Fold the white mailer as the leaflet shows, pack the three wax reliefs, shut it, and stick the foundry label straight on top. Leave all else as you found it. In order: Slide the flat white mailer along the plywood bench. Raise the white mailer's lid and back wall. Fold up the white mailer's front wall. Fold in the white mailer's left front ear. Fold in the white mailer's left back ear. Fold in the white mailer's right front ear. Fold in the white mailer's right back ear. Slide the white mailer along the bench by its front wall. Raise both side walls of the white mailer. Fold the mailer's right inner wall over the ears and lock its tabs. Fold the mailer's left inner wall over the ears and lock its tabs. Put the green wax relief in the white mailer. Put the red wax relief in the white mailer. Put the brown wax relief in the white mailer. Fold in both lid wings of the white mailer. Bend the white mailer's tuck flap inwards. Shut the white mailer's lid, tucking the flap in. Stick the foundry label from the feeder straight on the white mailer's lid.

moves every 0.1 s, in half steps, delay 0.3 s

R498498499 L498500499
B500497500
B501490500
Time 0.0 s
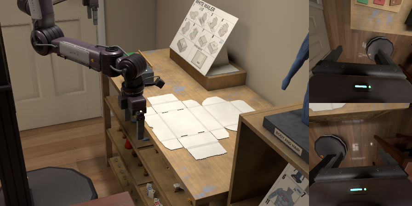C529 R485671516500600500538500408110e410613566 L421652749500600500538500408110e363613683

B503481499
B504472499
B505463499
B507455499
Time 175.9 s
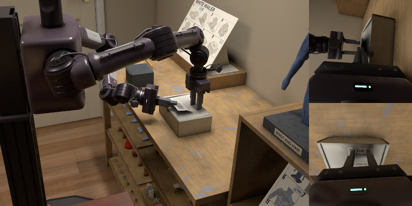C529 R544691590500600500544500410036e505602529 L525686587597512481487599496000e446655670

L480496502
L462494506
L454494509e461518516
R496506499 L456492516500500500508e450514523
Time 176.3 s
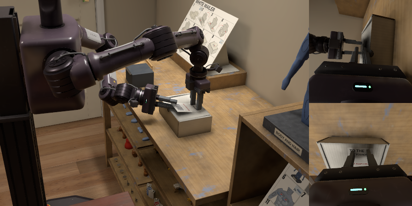C529 R544691590500600500544500410036e505602530 L524686586597512481487599495012e446655670

R489498496 L478486545500506500500e442466550
R477490492 L499478574497510501517e431414575
R458488485 L505474589497514503500
R448494480e506484460 L502474592497516503507
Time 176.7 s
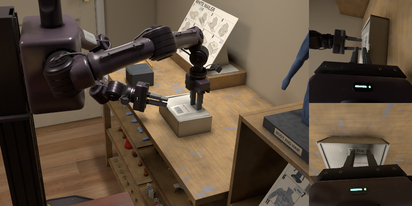C529 R544691590500600500544500410036e504602530 L515684590597512480487599495012e439658673

R461506484 L492476590494518504500
R484514490 L482476587493518508507
R495512496 L475478589492520510500
R497504497 L469480587492522512507
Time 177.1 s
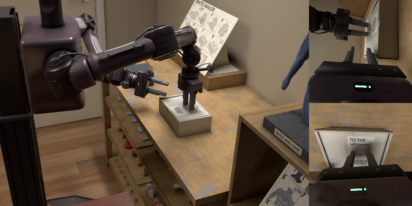C529 R536690587500600500544500410036e506599523 L516679610594513470484599494036e420638688

R489496494 L465482587492522512500
R478488490 L468482580492520512500
R459488484 L479486548495512507500
R446496479 L493492514
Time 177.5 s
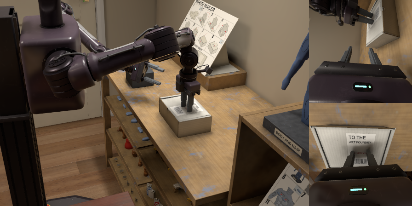C529 R534691587500600500544500410036e506600521 L510675629587518455476597491050e392624689

R461508484 L501498498500502500500
R484516492
R494514498500500500500
L498500499
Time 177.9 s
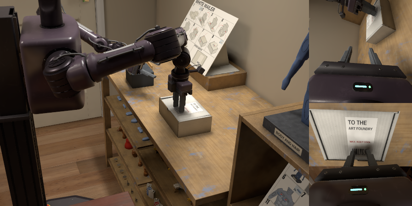C529 R526690584500600500544500410036e507599516 L506672638583520448471595490050e382621686

hold
hold
R508468490503496497500
R519432477507492492509e489458460
R530418462512486485500
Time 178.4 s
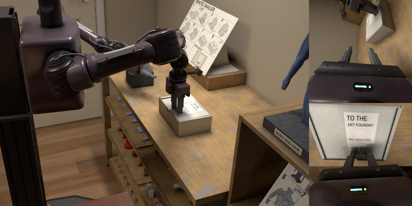C529 R525692583501600500544500410036e507599515 L506673638583520447471595490050e382621686

R538426447516480478517
R545432439518478472500
R550438435519476471507
R551438433521474471500
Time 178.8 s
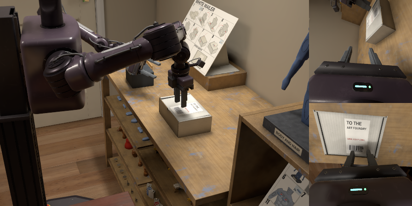C529 R529680579507600505549501413041e505593506 L506673638583520447471595490050e382621686

R548442436520476473500e457506394
R528464461512486483500
R507488487
hold
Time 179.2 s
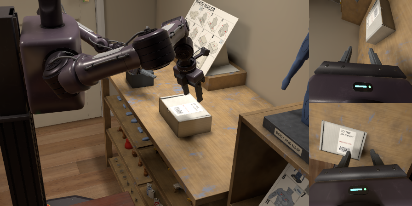C529 R540666566525594523565501424060e499590480 L506673638583520447471595490050e382621686

hold
hold
hold
hold
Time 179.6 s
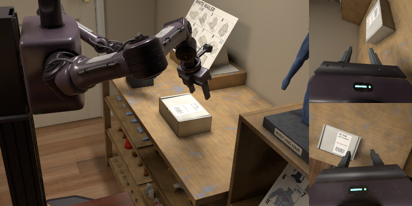C529 R544662561530591530570500428060e495591472 L506673638583520447471595490050e382621686

R499498497
hold
hold
hold
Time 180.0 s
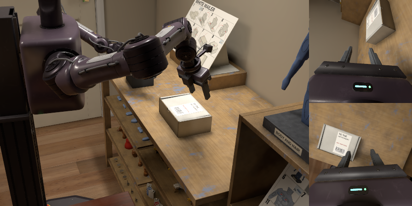C529 R544662561530591529569500428060e495591472 L506673638583520447471595490050e382621686

hold
hold
hold
hold
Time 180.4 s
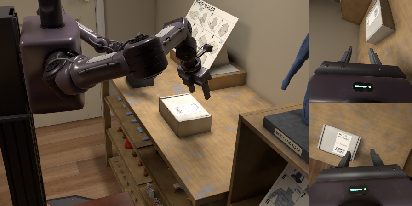C529 R544662561530591529569500428060e495591472 L506673638583520447471595490050e382621686

hold
hold
hold
hold
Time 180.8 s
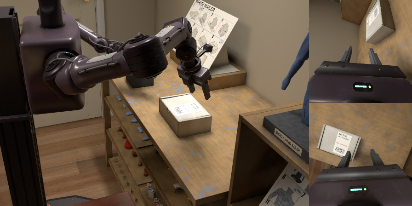C529 R544662561530591529569500428060e495591472 L506673638583520447471595490050e382621686

done
